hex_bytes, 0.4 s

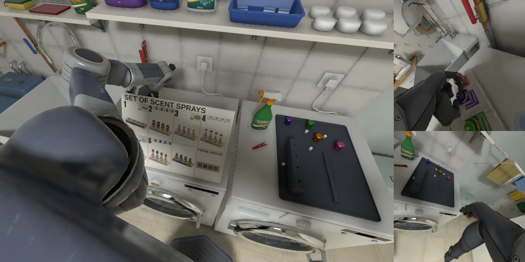R 462 420 -49, 0 100 0, 63 0 78, 96, tips 15 -12 123, 21 106 124, 4 106 125, -13 107 122, -28 104 102. L -226 593 654, 0 100 0, 89 0 -46, 2, tips 6 -35 106, 28 -59 108, 7 -45 70, -10 -41 62, -22 -41 56. Base. Head 39 52. Camera 675, 0 79 62, 100 0 0

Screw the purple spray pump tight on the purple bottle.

8048017FF800800800000800800800800800800800800800800800800800800800800800800800800800E1A8A483480777A7B8802800800800800800800800800800800800800800800
